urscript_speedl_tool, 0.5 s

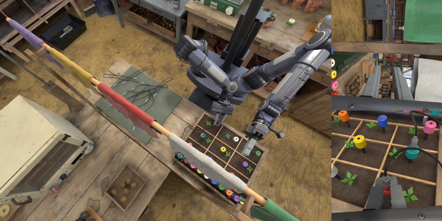R 255 883 272, -22 65 -73, -96 0 29, 11. L 302 690 83, -56 12 -82, -14 -99 -5, 20. Base. Camera 1018, -5 92 38, 100 5 0

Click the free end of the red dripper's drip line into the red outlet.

speedl(in_tool([0.001, 0.000, 0.001, 0.00, 0.00, 0.00]), a=5) # right
rq_move(196) # right
speedl(in_tool([0.000, 0.000, -0.001, 0.00, 0.00, 0.00]), a=5) # left
rq_move(209) # left
set_base([0.000, 0.000, 0.000])
